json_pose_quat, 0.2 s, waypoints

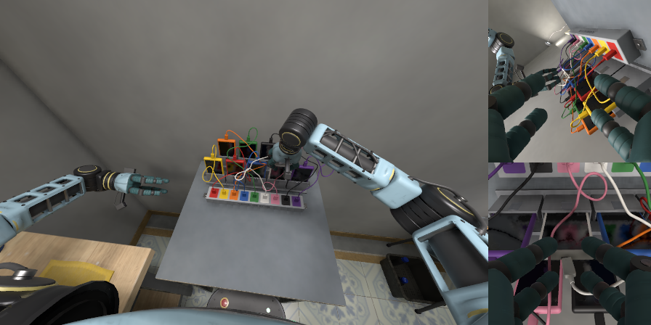R 526 -71 190, 34 0 -94, -1 100 0, 20, tips 18 -18 131, 19 18 131, -19 18 131, -19 -18 131. L 404 332 150, 11 -97 -21, 58 24 -78, 42, tips 19 29 131, 19 -29 131, -19 -30 131, -19 29 131. Base. Camera 132 12 623, 66 8 -75, 13 -99 0
{"right": {"position": [0.526, -0.071, 0.190], "rotation": [0.174, -0.006, 0.985, 0.001], "gripper": 0.020, "thumb": [0.018, -0.018, 0.131], "index": [0.019, 0.018, 0.131], "middle": [-0.019, 0.018, 0.131], "ring": [-0.019, -0.018, 0.131]}, "left": {"position": [0.404, 0.332, 0.150], "rotation": [0.234, 0.204, 0.751, -0.582], "gripper": 0.042, "thumb": [0.019, 0.029, 0.131], "index": [0.019, -0.029, 0.131], "middle": [-0.019, -0.030, 0.131], "ring": [-0.019, 0.029, 0.131]}, "base": [0.000, 0.000, 0.000]}

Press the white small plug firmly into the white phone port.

{"right": {"position": [0.534, -0.069, 0.188], "middle": [-0.019, 0.019, 0.131], "ring": [-0.019, -0.019, 0.131]}, "left": {"gripper": 0.043, "index": [0.019, -0.030, 0.131], "ring": [-0.019, 0.030, 0.131]}}
